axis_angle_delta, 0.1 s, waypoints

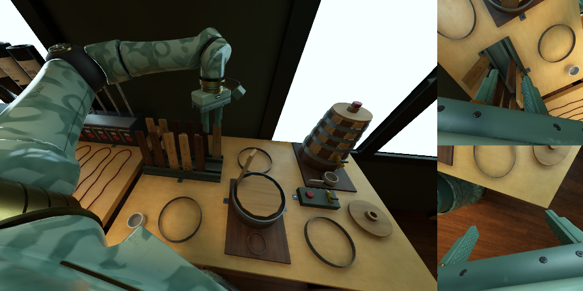R 373 -358 289, 1 0 -100, 81 -59 1, 110. L 474 247 297, -8 -1 -100, -94 32 7, 40. Base. Head 29 45. Camera 145 39 594, 62 34 -71, 49 -87 0

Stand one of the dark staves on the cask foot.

right position: 0.1 0.0 0.1; rotation: -0.72 0.33 -0.61 0.4
left position: 0.5 3.6 -1.6; rotation: 0.02 0.09 1.00 18.8
base: -0.1 0.0 0.0
